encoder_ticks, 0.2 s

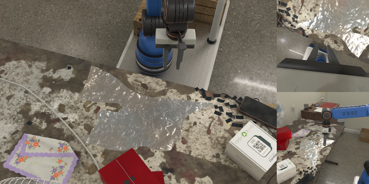R joints -22 -4 101 0 82 5, 736 113 882, 1 -1 -100, 29 -96 1, 35. Camera 1545 244 1914, -53 -17 -83, -30 95 0
1801,2007,3195,2042,2986,2105,35

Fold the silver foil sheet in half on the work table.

1757,2043,3188,2047,2955,2125,35
